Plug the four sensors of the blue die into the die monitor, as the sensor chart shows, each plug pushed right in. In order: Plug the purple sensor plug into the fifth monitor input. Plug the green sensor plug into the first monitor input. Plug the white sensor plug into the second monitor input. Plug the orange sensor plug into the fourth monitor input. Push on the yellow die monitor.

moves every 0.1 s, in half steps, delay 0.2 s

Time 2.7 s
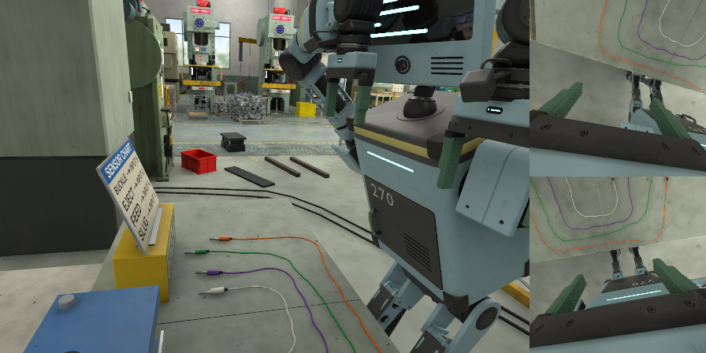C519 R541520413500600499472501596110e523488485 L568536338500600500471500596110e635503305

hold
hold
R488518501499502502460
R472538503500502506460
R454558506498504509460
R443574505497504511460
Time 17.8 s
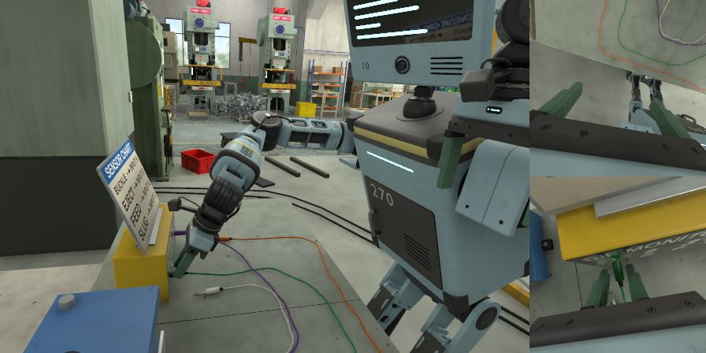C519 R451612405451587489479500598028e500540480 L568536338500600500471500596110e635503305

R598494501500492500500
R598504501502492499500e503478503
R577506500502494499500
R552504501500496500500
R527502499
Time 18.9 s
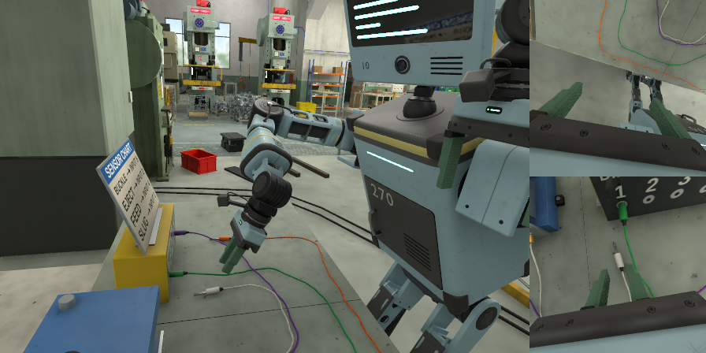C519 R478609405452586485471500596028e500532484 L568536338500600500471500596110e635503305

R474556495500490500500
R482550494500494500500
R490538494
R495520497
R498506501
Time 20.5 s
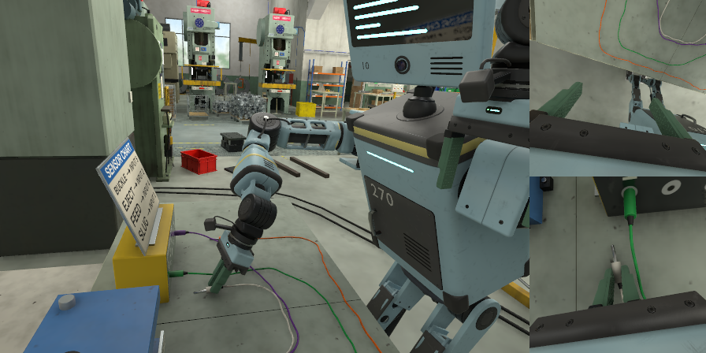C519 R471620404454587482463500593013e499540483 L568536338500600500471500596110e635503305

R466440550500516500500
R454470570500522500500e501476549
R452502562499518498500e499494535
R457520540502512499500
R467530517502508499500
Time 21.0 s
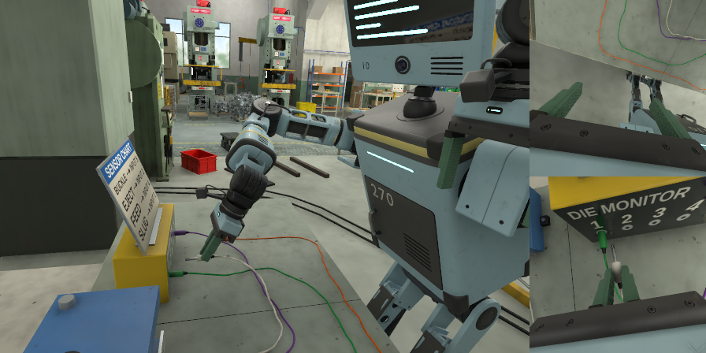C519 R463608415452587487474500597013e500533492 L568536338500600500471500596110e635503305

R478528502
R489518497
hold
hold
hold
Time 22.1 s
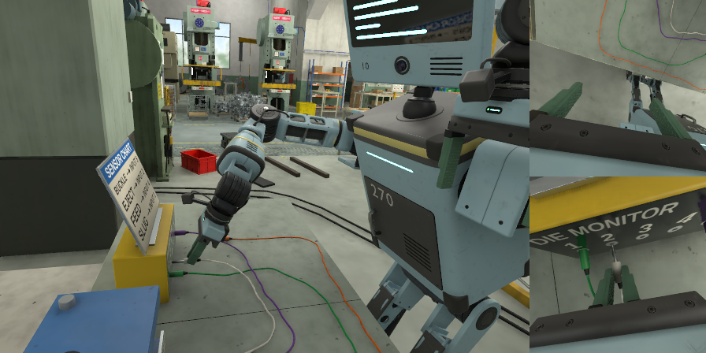C519 R455614418452587490479500598013e499537492 L568536338500600500471500596110e635503305

R476500494
R471500493
R474500495
R471500493
R469500494
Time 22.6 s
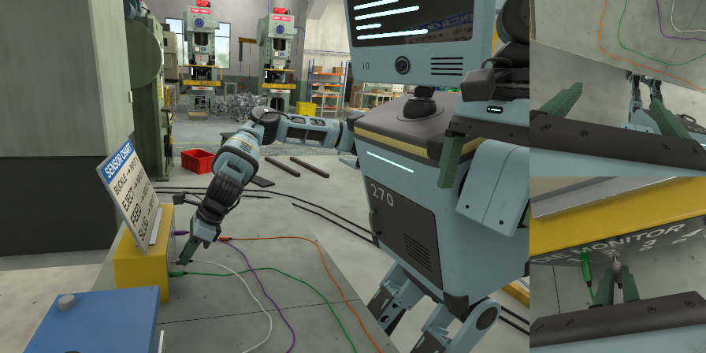C519 R450615417453588490479500598013e499539490 L569536338500600500471500596110e635503305

R478500494
R484500496
hold
hold
R491500498499498504510
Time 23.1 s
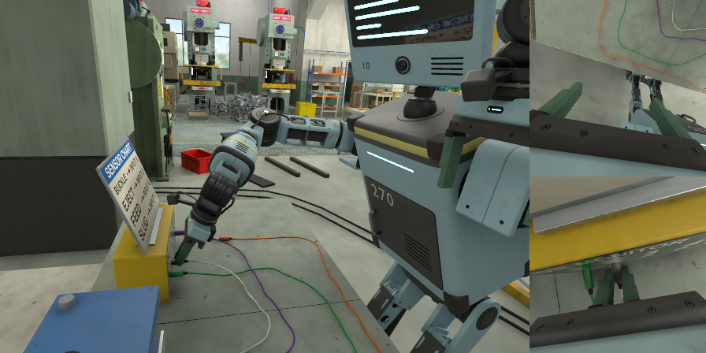C519 R447614417453588490479500598013e499539489 L569536338500600500471500596110e635503305

R496500499499498504509
R499500498
R504498501501500502506
R509482504
R519470509
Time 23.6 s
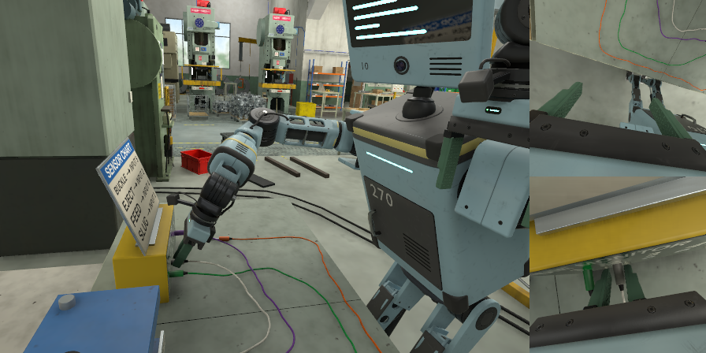C519 R447615416452587489478500598022e499539489 L568536338500600500471500596110e635503305

R531468531
R541478560500502500500
R544488579500504500500
R543498586499504498500
R544504588499504498500e516488585
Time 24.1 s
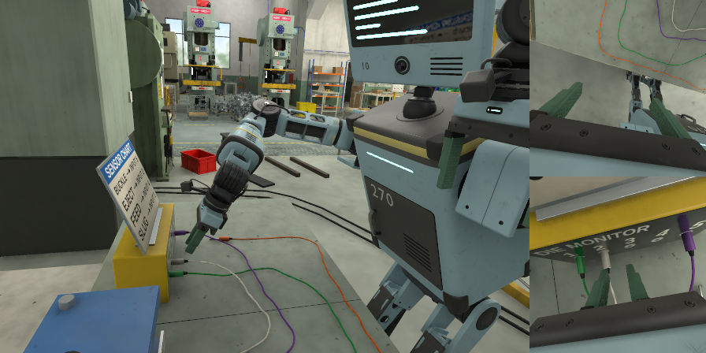C519 R454608425451587490479500598028e499533498 L568536338500600500471500596110e635503305

R544504588500504500500e522486581
R544504588
R542504588500504500500
R541506586
R540502580502504499500
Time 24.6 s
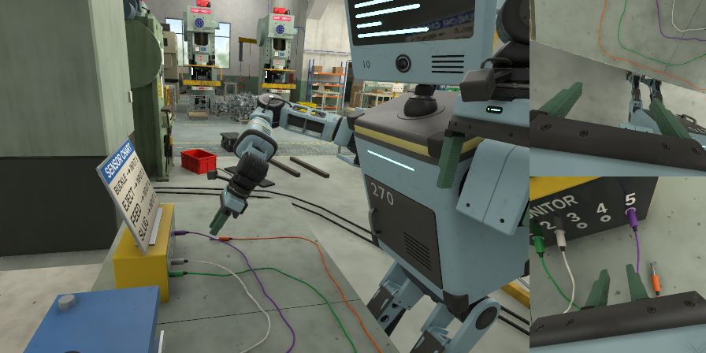C519 R466609449451586491482500598028e504530521 L568536338500600500471500596110e635503305

R531502562
R521502540500502500500
R510502520e512512524
hold
hold
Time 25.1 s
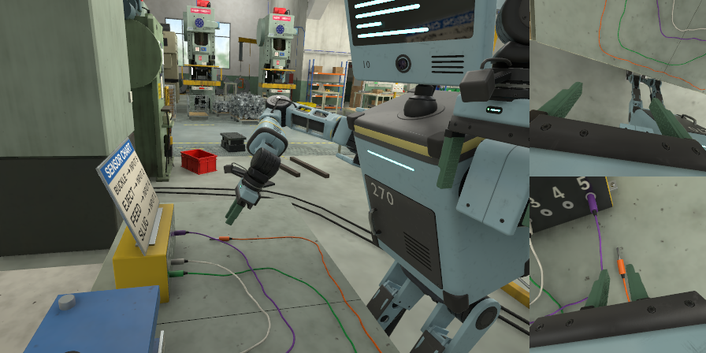C519 R475609466450586492485500599028e513532539 L568536338500600500471500596110e635503305

hold
R496522499
R491544498
R487556497
R485556498500502500500
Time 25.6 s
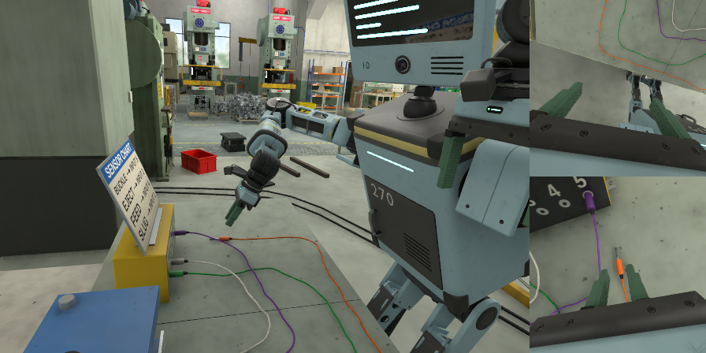C519 R474612466450587492485500599028e513534540 L568536338500600500471500596110e635503305

R489548497
R493536498
R496518499
R498506501
R500500500
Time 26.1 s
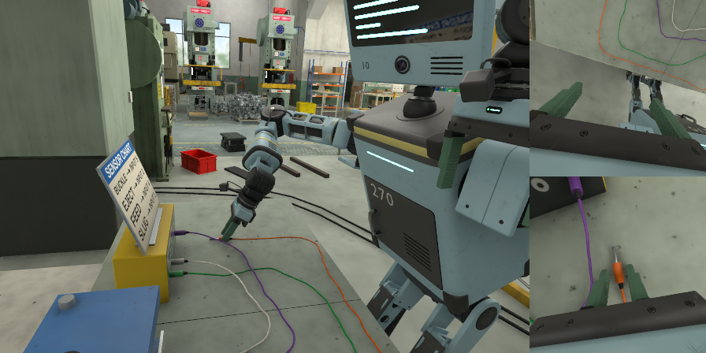C519 R471625465450587493486500599028e509541536 L568536338500600500471500596110e635503305

R500500500500500500472
hold
R500500500
hold
hold
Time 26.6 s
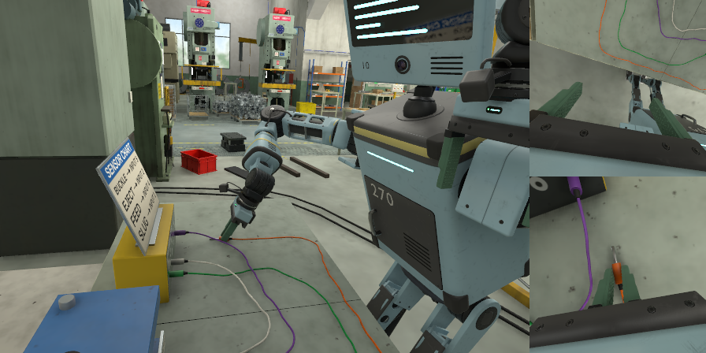C519 R471625465450587493486500599014e509541536 L568536338500600500471500596110e635503305

hold
R499482498
R495462495e502474501
R488438487e503460497
R483426475500498500500e499458490
R469436454500496500500
R459468438501494498500
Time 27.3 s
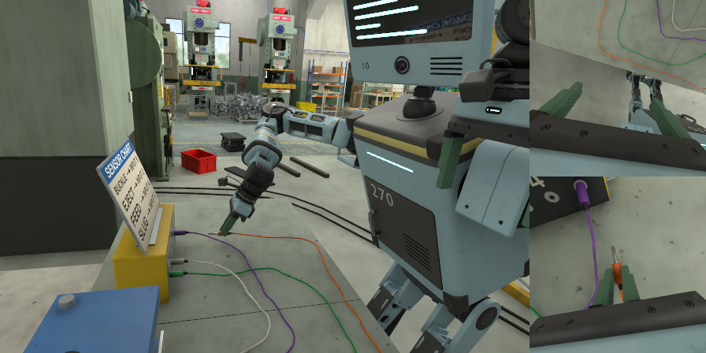C519 R470618464450587493486500599014e510537536 L568536338500600500471500596110e635503305

R445476426500492500500
R448500429500492500500
R457514445499494502500
R464524466499496502500
R473530482
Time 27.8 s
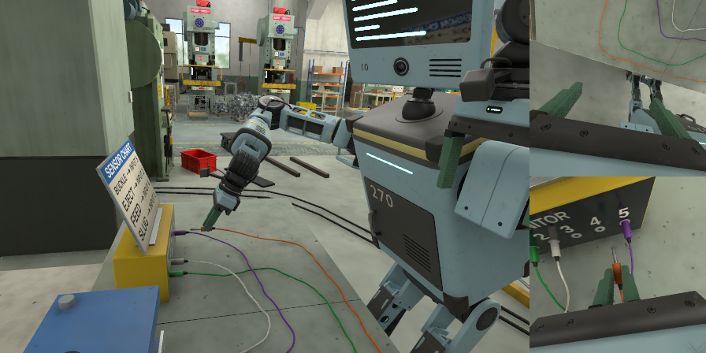C519 R458608448452587490480500598014e504532522 L568536338500600500471500596110e635504305

R480528493
R489516499
hold
hold
R500500500
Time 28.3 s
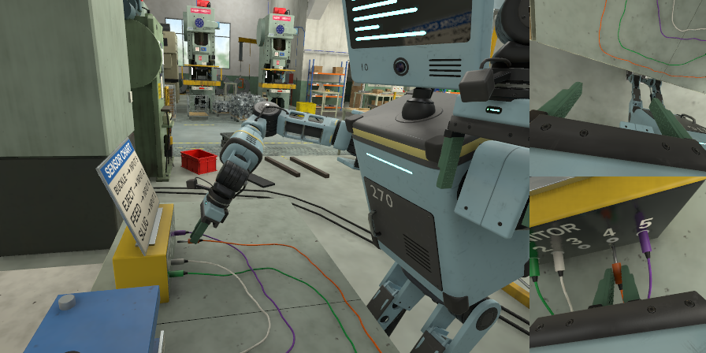C519 R451614443451586489478500598014e501536516 L568536338500600500471500596110e635504305

hold
R494500500
R487500499
R485500498e499496490
R482500496
R478500495500500500500
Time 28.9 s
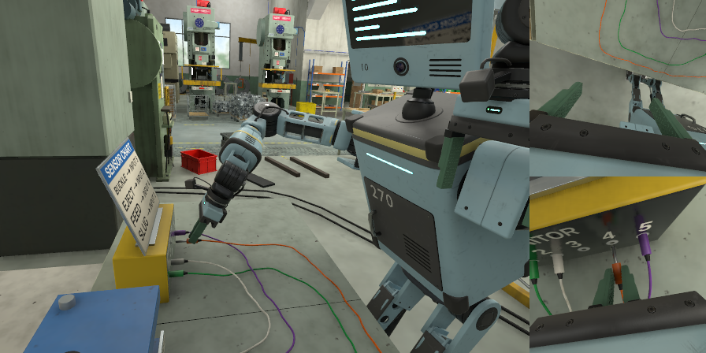C519 R450614443451586489478500598014e501537515 L568536338500600500471500596110e635504305

R478504495
R476500494
R471498493
R469500494
R471500493
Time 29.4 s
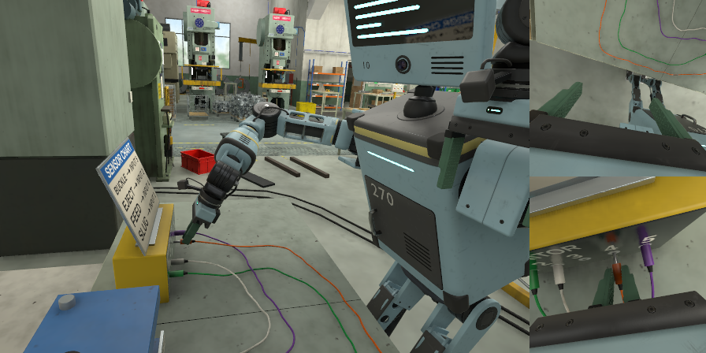C519 R446614442452587489479500598014e501537512 L568536338500600500471500596110e635503305

R469500494
R474500495
R476500496
hold
hold
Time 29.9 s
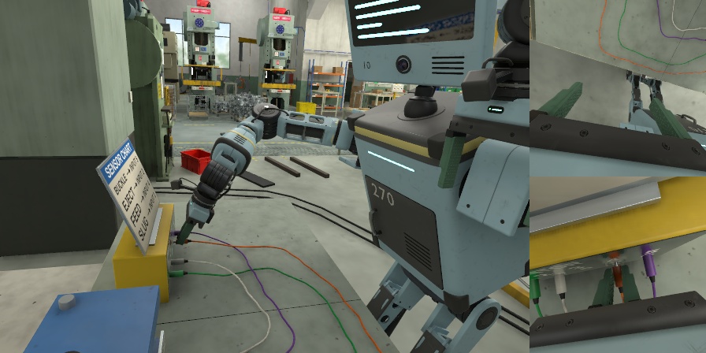C519 R442614441452587490479500598014e500538510 L569536338500600500471500596110e635503305

R489500497
hold
R486500495
R484500496
hold
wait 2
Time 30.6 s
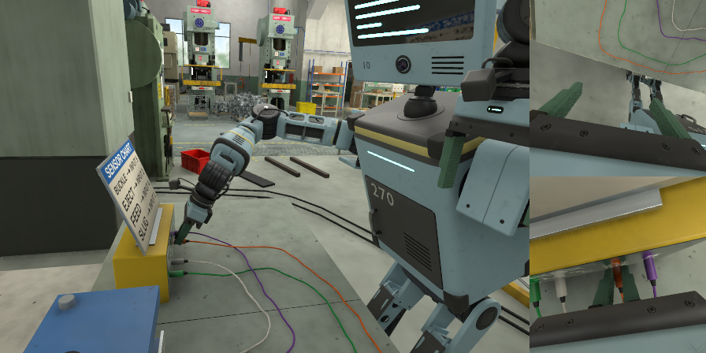C519 R441614441452587490479500598014e500538510 L569536338500600500471500596110e635503305

R487500497
R484500496
hold
hold
hold
R491500498499500504510
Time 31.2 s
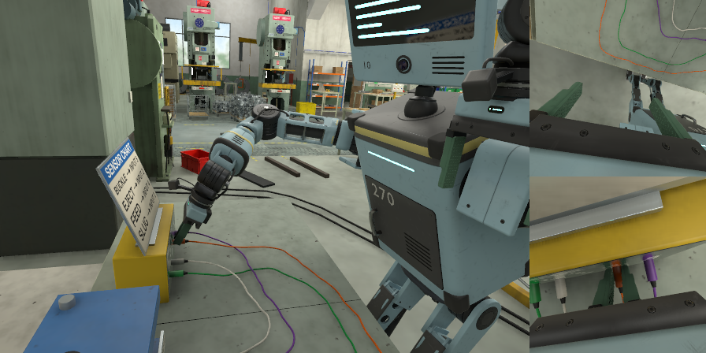C519 R441614441452587490479500598014e500538509 L569536338500600500471500596110e635503305

R496500499499500504508
R498500499
hold
hold
hold
hold
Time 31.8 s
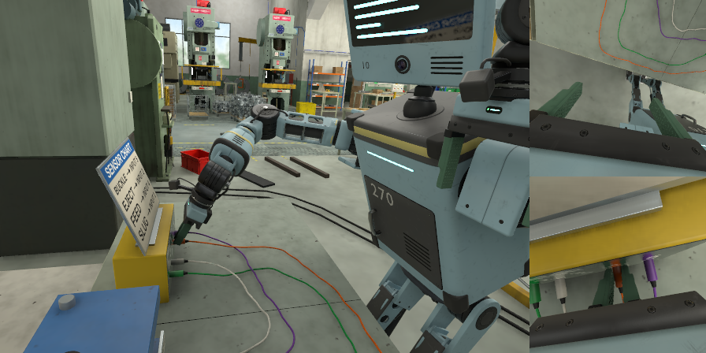C519 R441614441452587490479500598014e500538510 L568536338500600500471500596110e635503305

R499496502500500500506
R507482504
R520464505500500500540
R544446503500500500540
R565436503500500500540
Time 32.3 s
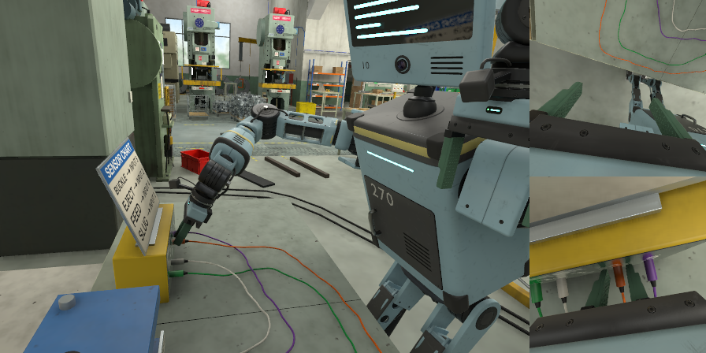C519 R442612441451587490479500598034e501536512 L568536338500600500471500596110e635503305

R575436503500500500540e516454531
R575442503500500500540e517456526
R561456503e515464517
R542466501e511472510
R523490502e504494507
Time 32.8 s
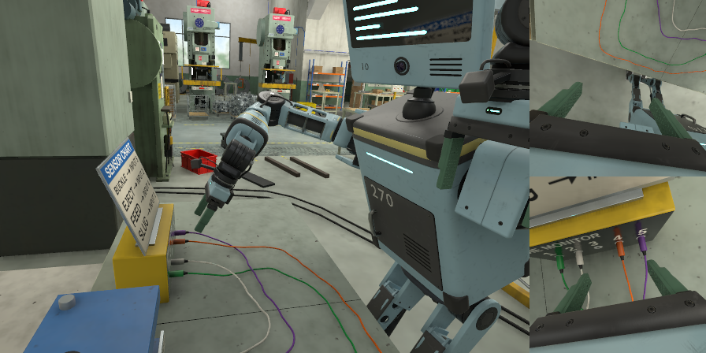C519 R457598442451587489478500598099e504527518 L568536338500600500471500596110e635504305

Re501500502
hold
hold
hold
hold
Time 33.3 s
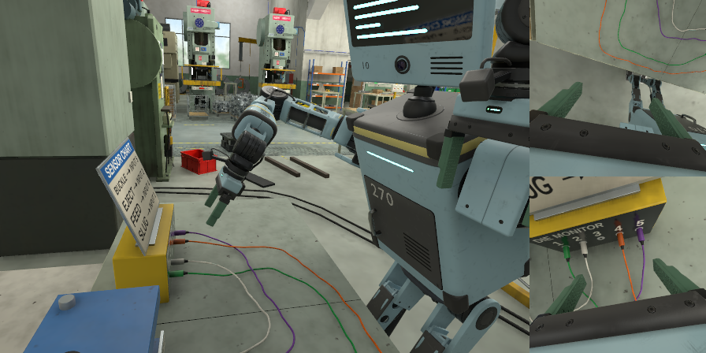C519 R463593442451586489479500598110e506523520 L568536338500600500471500596110e635503305

hold
hold
hold
hold
hold
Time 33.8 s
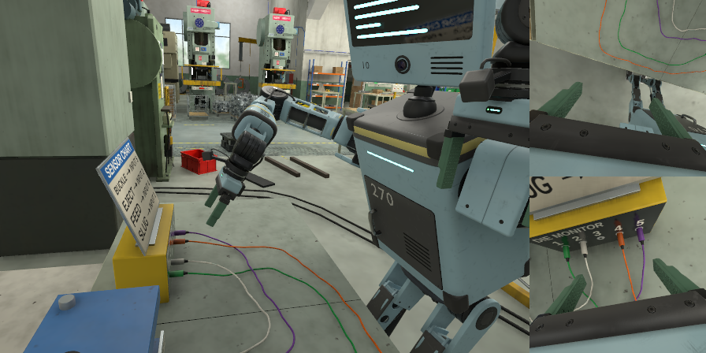C519 R463593442451587489479500598110e506523520 L568536338500600500471500596110e635503305

hold
hold
hold
hold
hold
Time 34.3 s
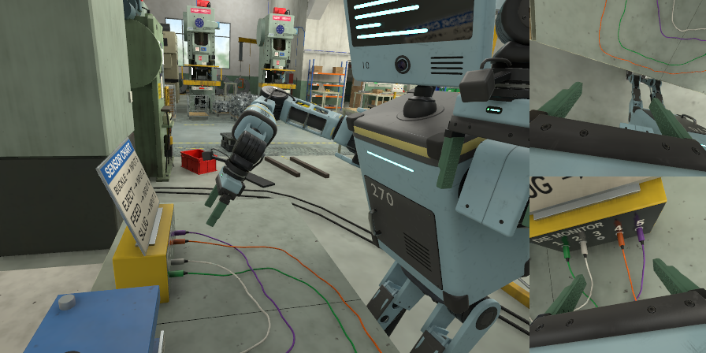C519 R463593442451587489479500598110e506523520 L568536338500600500471500596110e635503305

done
